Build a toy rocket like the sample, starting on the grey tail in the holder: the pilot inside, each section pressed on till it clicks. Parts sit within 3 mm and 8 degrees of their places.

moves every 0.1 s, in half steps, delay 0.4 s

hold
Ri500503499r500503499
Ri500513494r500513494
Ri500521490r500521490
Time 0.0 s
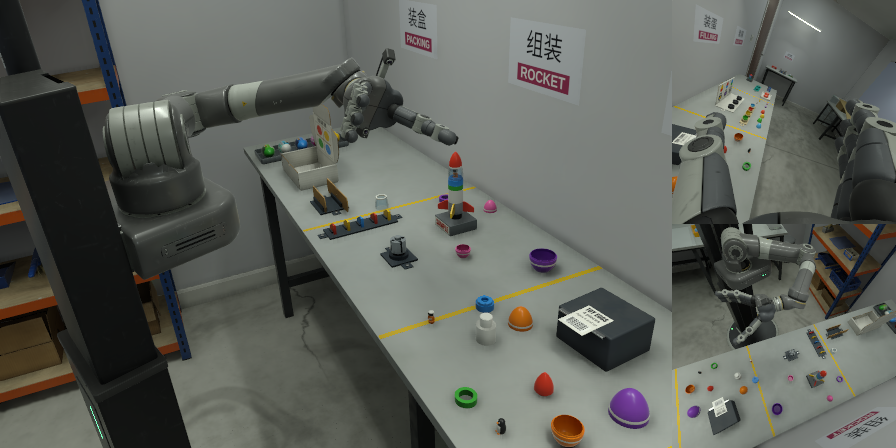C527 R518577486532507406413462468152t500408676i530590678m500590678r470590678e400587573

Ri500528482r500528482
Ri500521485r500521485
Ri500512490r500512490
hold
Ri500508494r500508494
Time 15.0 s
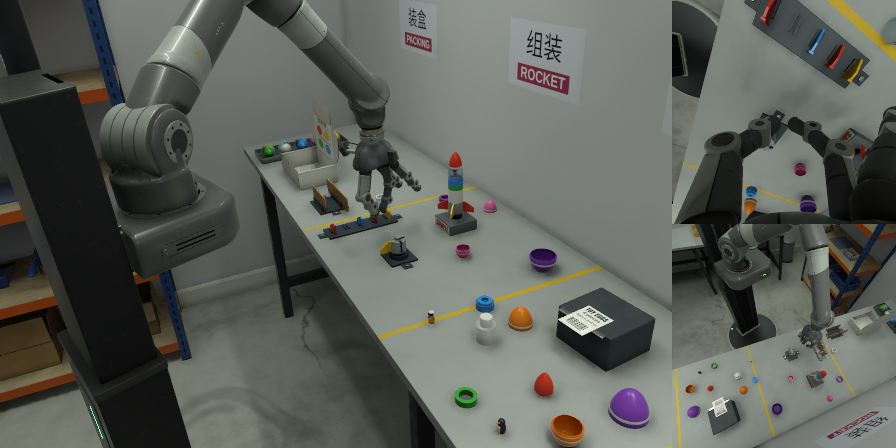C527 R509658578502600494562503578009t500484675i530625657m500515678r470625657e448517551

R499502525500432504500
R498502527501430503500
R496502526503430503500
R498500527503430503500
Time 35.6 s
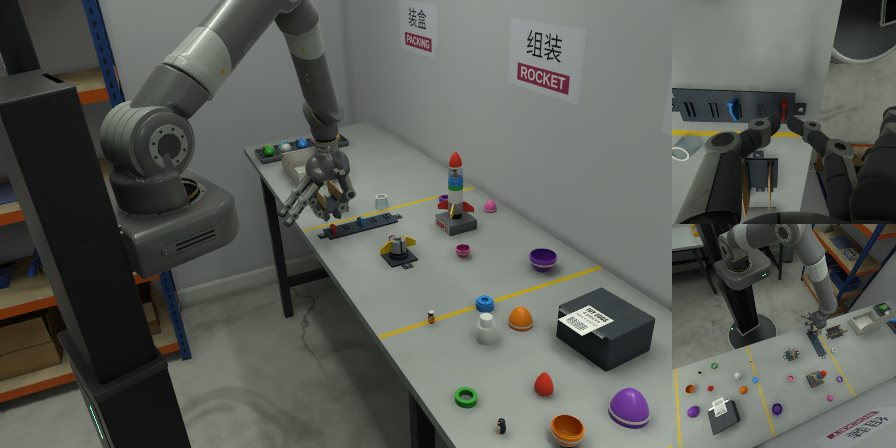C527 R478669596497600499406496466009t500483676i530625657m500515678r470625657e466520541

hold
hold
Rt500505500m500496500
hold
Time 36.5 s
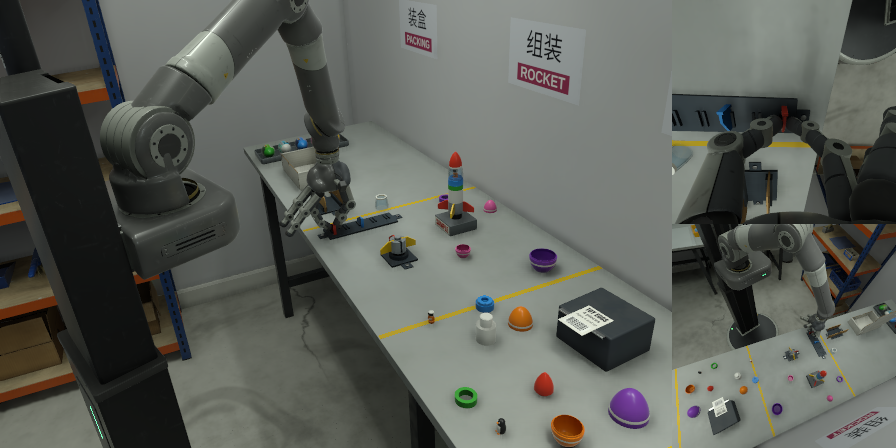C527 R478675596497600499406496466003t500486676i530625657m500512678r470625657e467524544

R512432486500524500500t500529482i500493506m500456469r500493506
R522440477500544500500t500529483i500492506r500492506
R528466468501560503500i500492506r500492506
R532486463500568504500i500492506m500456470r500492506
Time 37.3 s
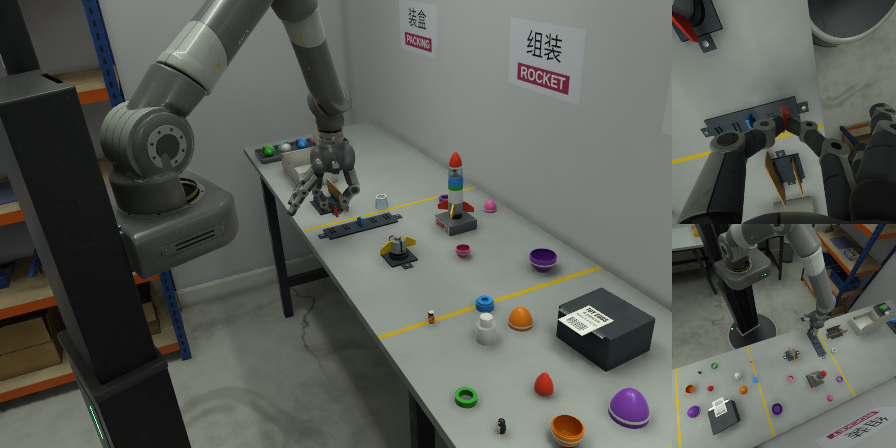C527 R483660591496600501400496503000t500490675i530613666m500510677r470613666e465512535

R535496462501570503500
R535494462500570500500
R532494463500568500500i500495502r500495502
R531494465502570501500
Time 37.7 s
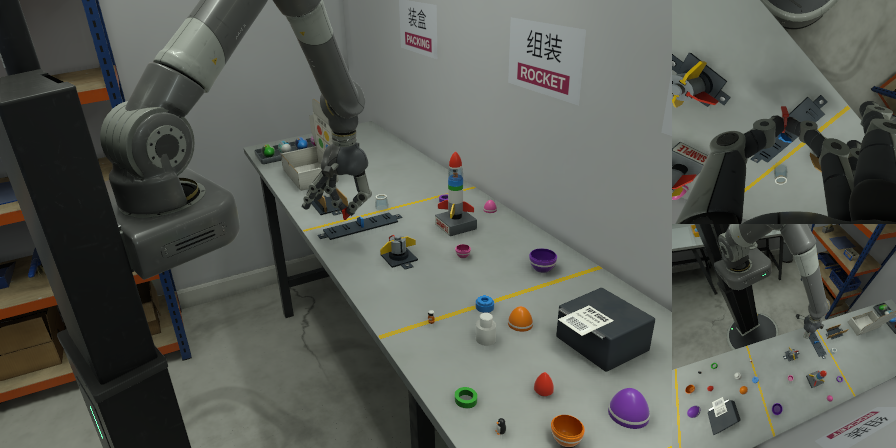C527 R490659583495600504417494555000t500490675i530604672m500509677r470604672e465509532

R534496464502570501500
R533496461502570501500
R532494463502568501500
R532494463501570498500
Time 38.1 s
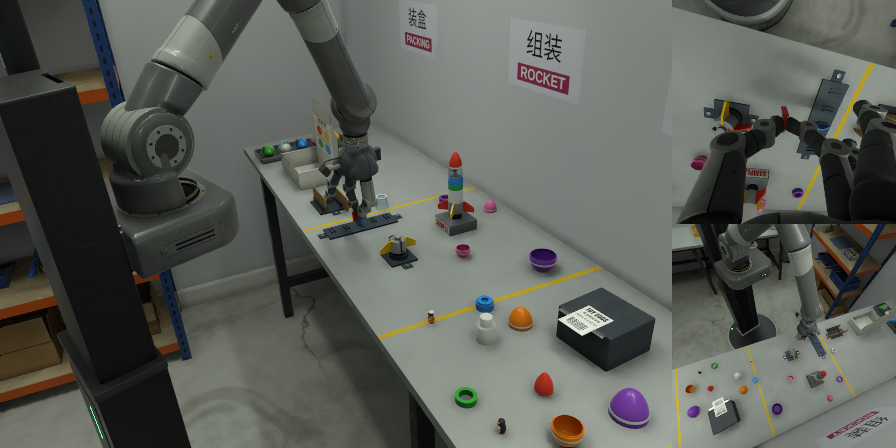C527 R498658575498600507457493590000t500490675i530597675m500509677r470597675e464506529

R534494464501570498500
R533494466503570499500e486498509
R532496463503570499500
R531496465501570498500
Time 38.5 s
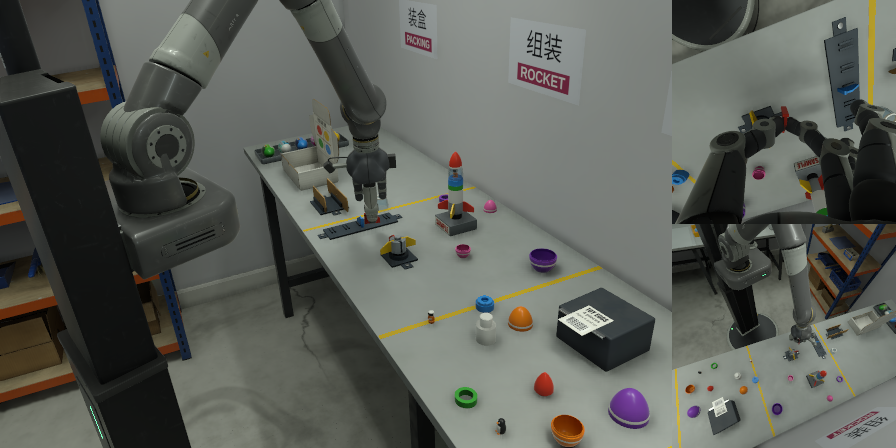C527 R505657566502600509510491599000t500490675i530595676m500509677r470595676e464504528

R531494465501570498500
R531502465503566499500
R530512467503562499500
R525524475500548500500
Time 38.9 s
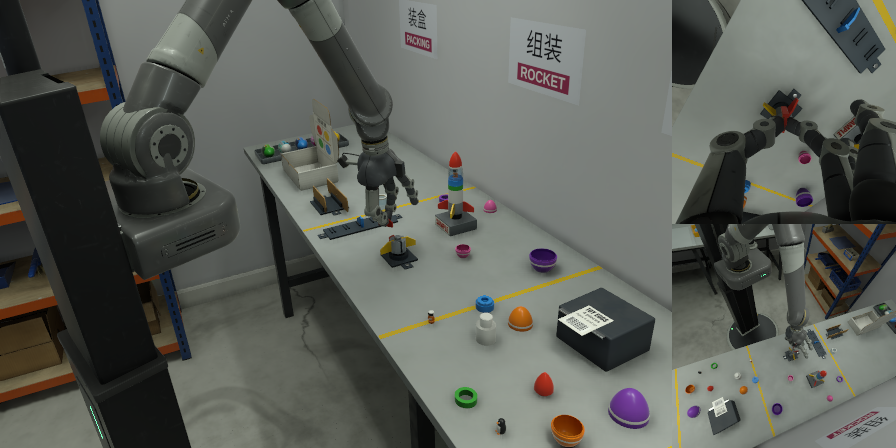C527 R513656558507599508560489579000t500490675i530595676m500509677r470595676e461503529

R511534489500526500500
R501530496
R501514498
R501502498
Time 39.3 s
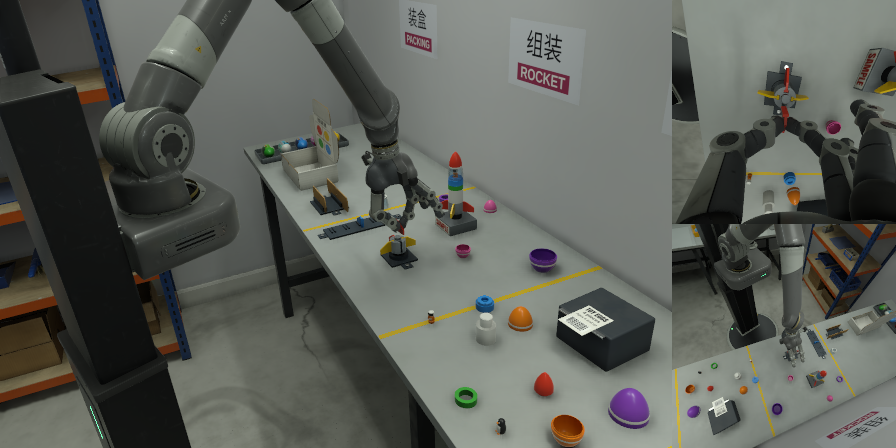C527 R520657551511599505590488541000t500490675i530595676m500509677r470595676e459505533

R500500500500500500500
R500500500
hold
hold
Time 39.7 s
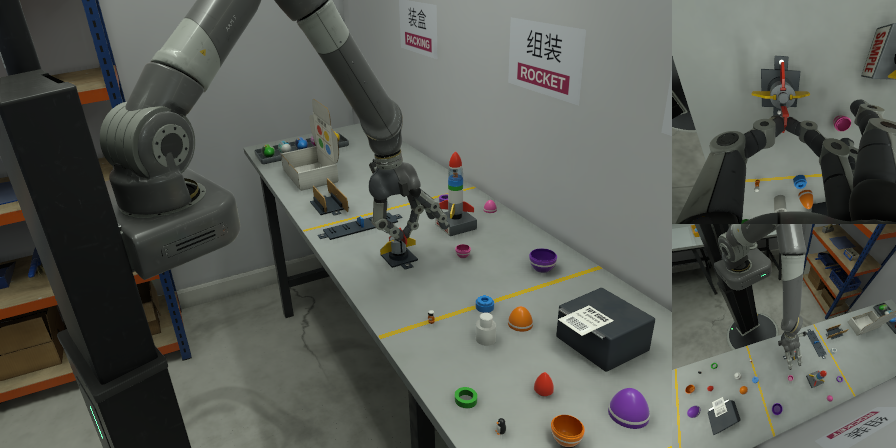C527 R521662550511599504593488534000t500490675i530595676m500509677r470595676e462509535

R499504502498498499500
R499508502498496499500
R499508502
R500508500
R500508500
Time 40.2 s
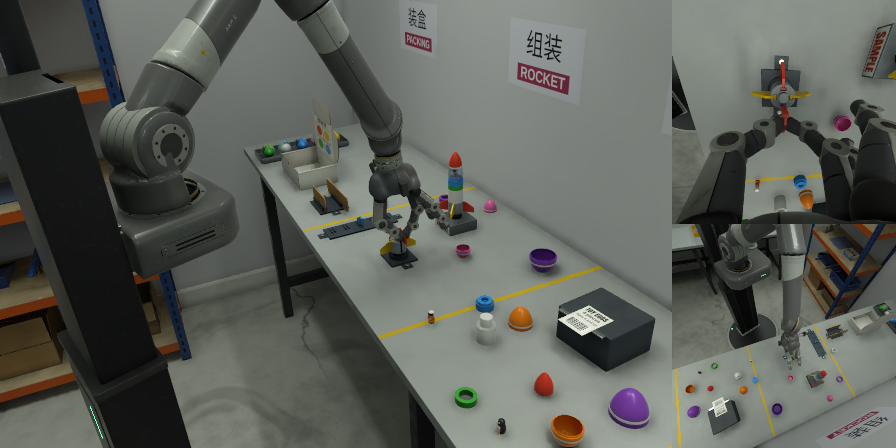C527 R520662550511599504593488534000t500490675i530595676m500509677r470595676e462509535

R502508501
hold
hold
hold
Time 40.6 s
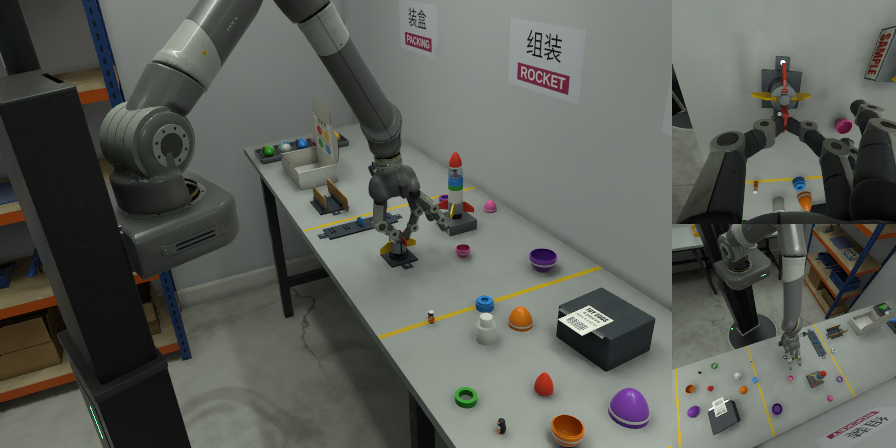C527 R520664550512599504593488536000t500490675i530595676m500509677r470595676e463511536

R498512499
R498524499
R500528500
R500524500
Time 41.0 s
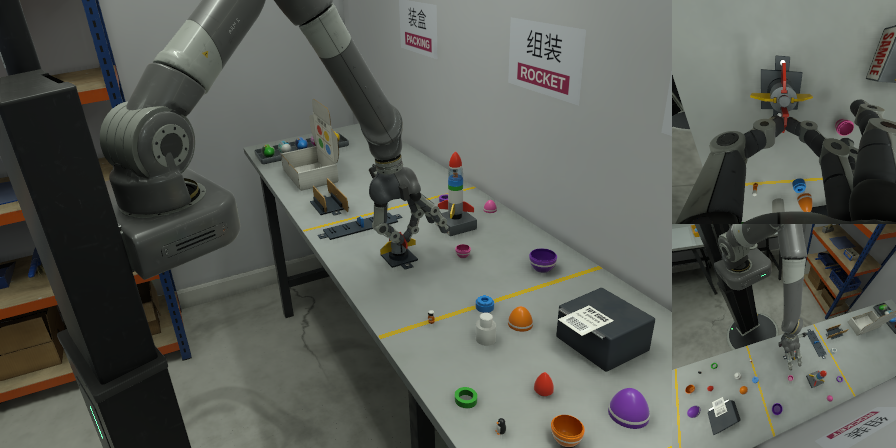C527 R521665550512599504593488536000t500490675i530595676m500509677r470595676e463511536

R500514500
hold
hold
hold
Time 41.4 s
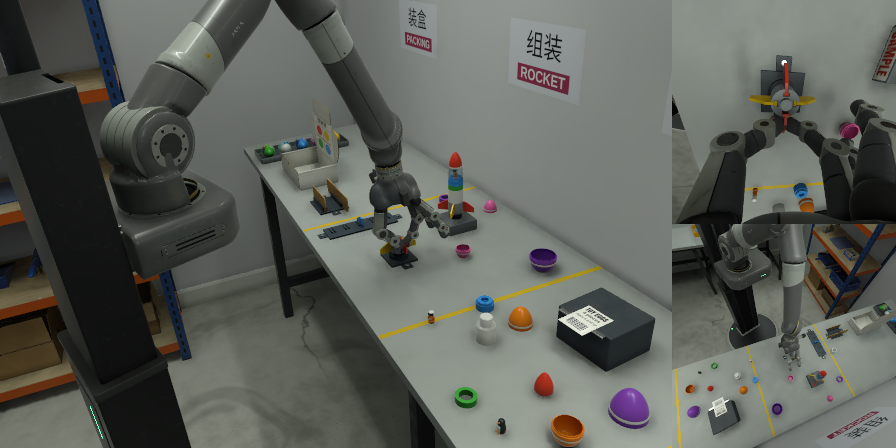C527 R521669550512599504593488536000t500490675i530595676m500509677r470595676e466514537

R500502500t500515493m500475487
Rt500499500m500499500
Rt500498500m500501500
Rt500497500m500502500
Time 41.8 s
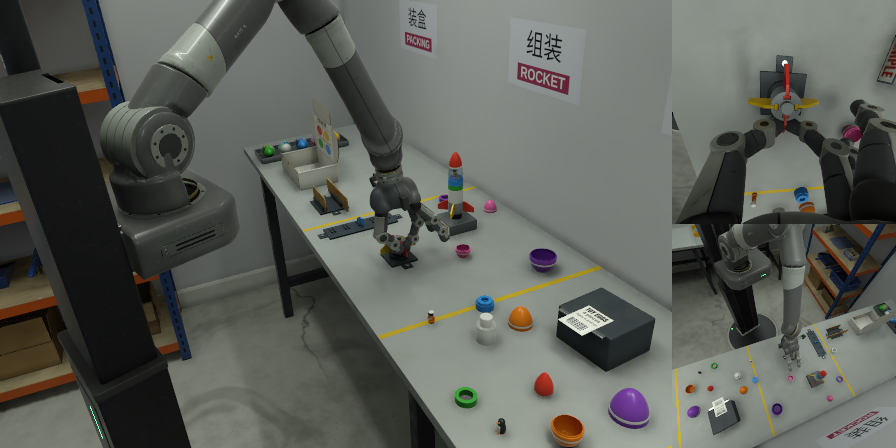C527 R521671550512599504593488536000t500490675i530595676m500509677r470595676e467515537

Rt500497499m500503499
hold
Rt500498500m500503500
Rt500498501i500510495r500510495
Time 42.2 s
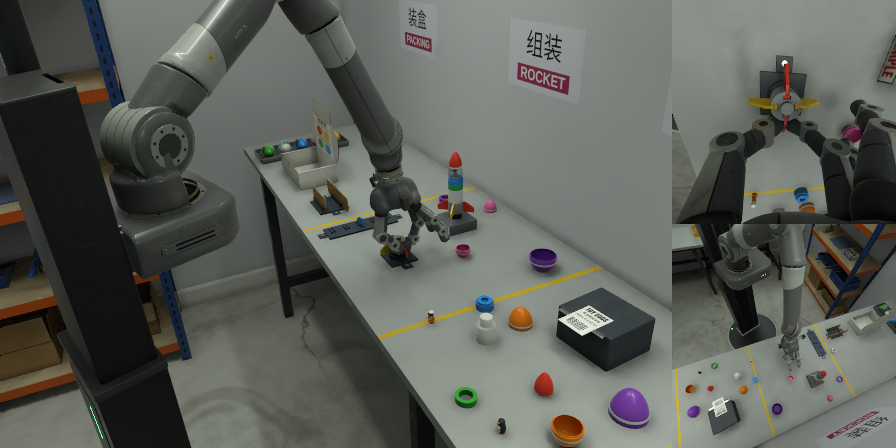C527 R521671550512599504593488536000t500487675i530595676m500511678r470595676e467515537

R501498498t500494501i500519489m500506501r500519489
R501482498t500485501i500520488m500514501r500520488
R501460498t500477501i500519488m500521501r500519488
R500436494501504498500m500518500
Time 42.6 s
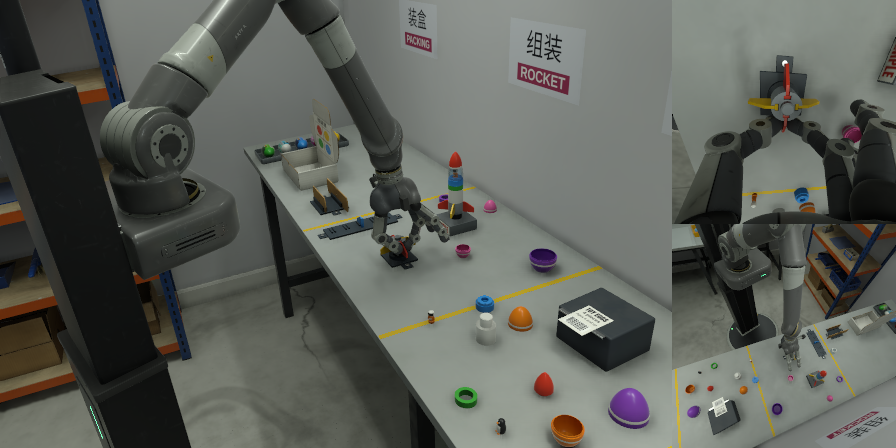C527 R521671550512599504593488536006t500485674i530595676m500514677r470595676e467515537

R505426483503512497500i500509493r500509493
R515446457510528496500
R527472433516542493500m500502500e516468444
R531490422516550491500e532476431
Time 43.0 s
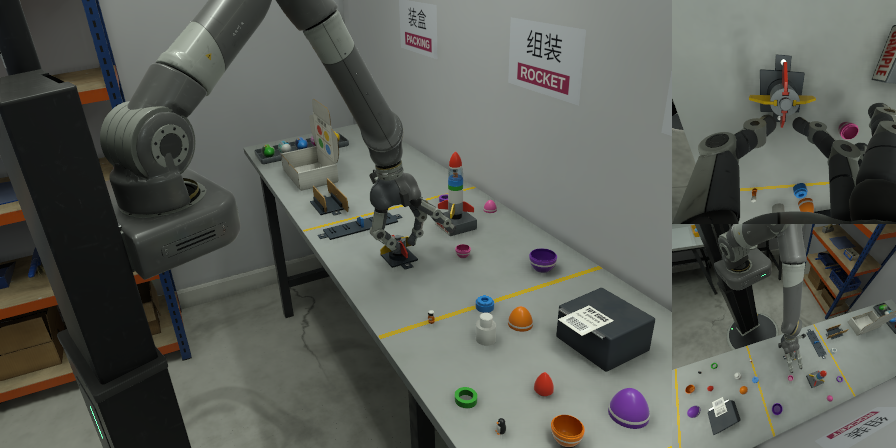C527 R521667550512599504593488536029t500474676i530615664m500526678r470615664e465512536

R529498428516548491500i500501499r500501499e542480418
R521498442514538493500e537486422
R516500455510528496500
R513500462509524495500
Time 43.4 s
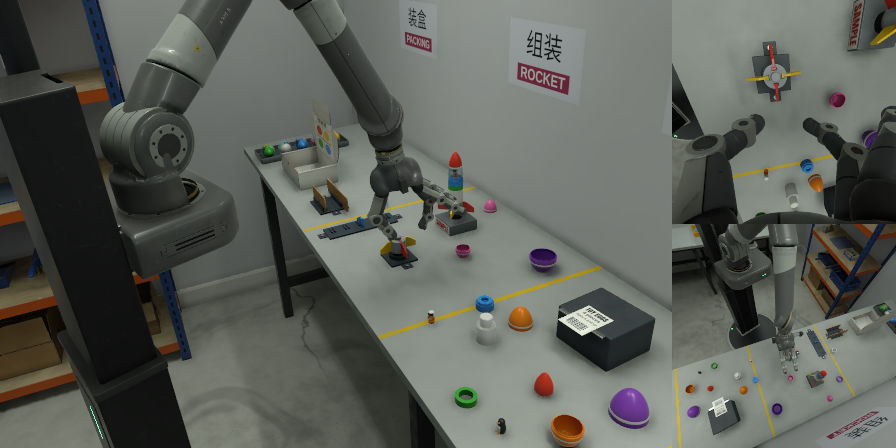C527 R524655541517598508597482516053t500461676i530624658m500537678r470624658e462503527

R514500465509524495500
R512500464508522497500
R512500466510522497500
R513498468510522496500
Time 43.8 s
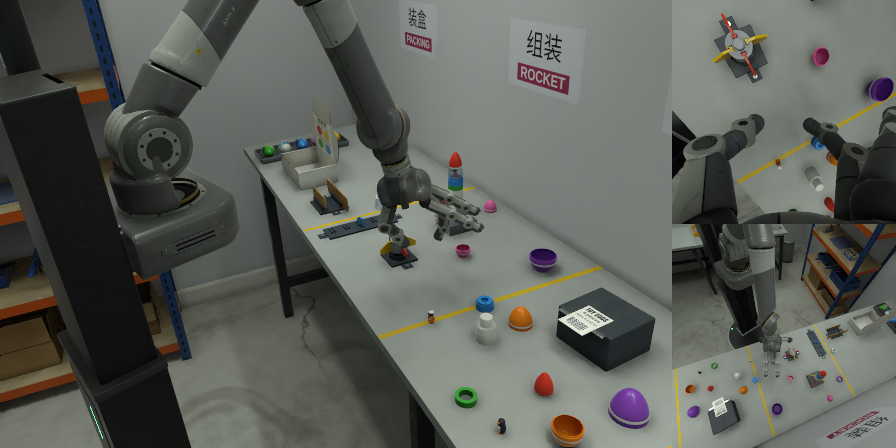C527 R529655528525596512596477484053t500461676i530624657m500537678r470624657e470499510

R514498465509520495500e519508419
R515498463509522495500e513508430
R517500457513528494500e512512416
R520500444516534493500e511516408
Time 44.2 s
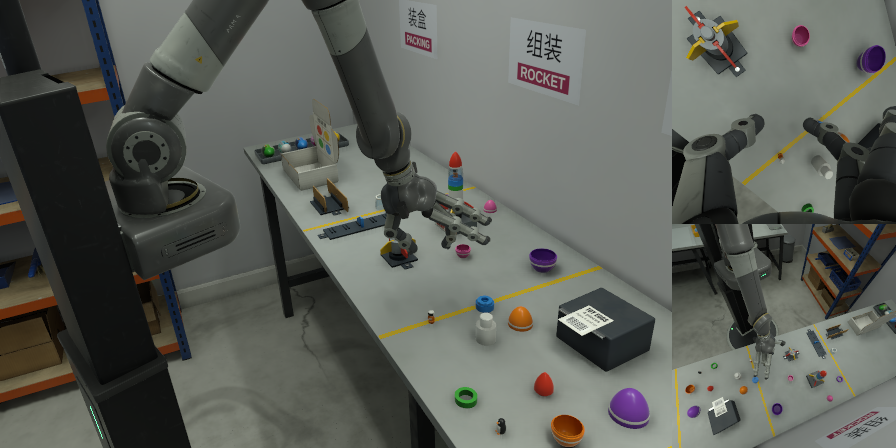C527 R532655521530594513591475466053t500461676i530624657m500537678r470624657e477499492

R524500434518540492500e506520405
R528498429522544489500e501522406
R527500427522546489500
R529498423522548487500
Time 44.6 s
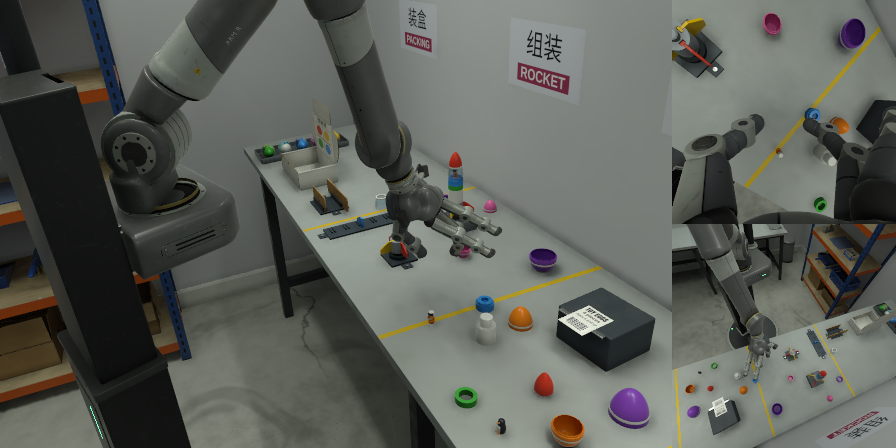C527 R536654512537592513582475448053t500461676i530624657m500537678r470624657e480501474

R529500421522548487500
R529500423522548487500
R526508431522544487500
R525520439520538488500
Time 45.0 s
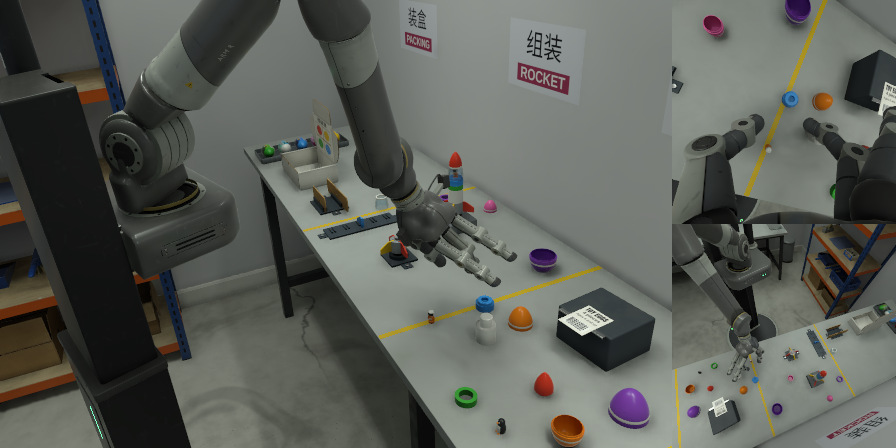C527 R542654497547587513558480421053t500461676i530624657m500537678r470624657e481505454

R518530455514526493500
R508536480506512496500
R501528496501504498500e511538478
hold
